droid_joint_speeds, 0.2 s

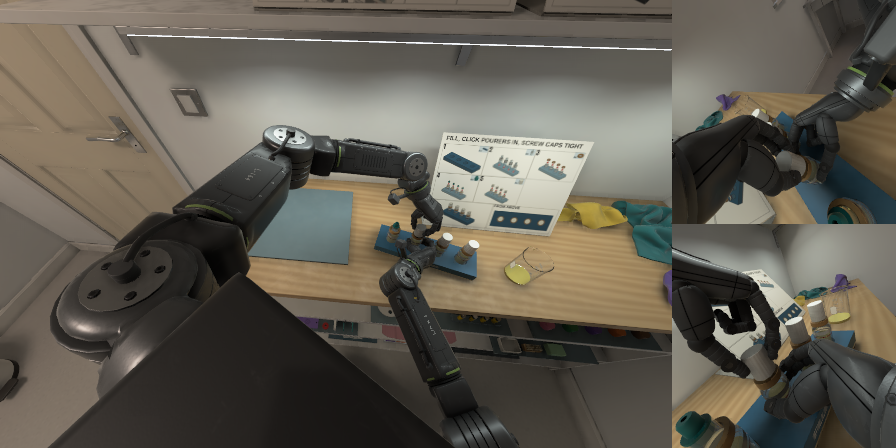R joints 20 -2 -53 78 -50 -62 148, 564 66 907, 73 50 -46, 57 -82 0, 29, tips 14 16 105, 20 58 105, 6 58 105, -8 36 47, -18 35 42. L joints 80 28 -100 69 118 -51 -60, 570 72 958, 0 2 -100, -6 100 2, 19, tips 14 -22 104, 21 -53 105, 5 -53 105, -8 -33 50, -18 -33 44. Torso joints 817. Base. Head 36 52. Camera 115 46 1480, 49 36 -79, 59 -81 0

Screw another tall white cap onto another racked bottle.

[0.00, 0.00, 0.00, 0.00, 0.00, 0.00, 0.00, 0.83, 0.000, 0.000, 0.000, 0.000, 0.000, 0.000, 0.000, 0.000, 0.000, 0.000, 0.000, 0.000, 0.000, 0.000, 0.000, -0.01, -0.40, 0.04, -0.72, 0.19, -0.81, -1.11, 0.95, -0.008, 0.002, 0.002, 0.000, 0.000, 0.000, 0.000, 0.000, 0.000, 0.000, -0.005, -0.008, -0.001, -0.005, -0.003, 0.000, 0.000, 0.000, 0.00, 0.00, 0.00]
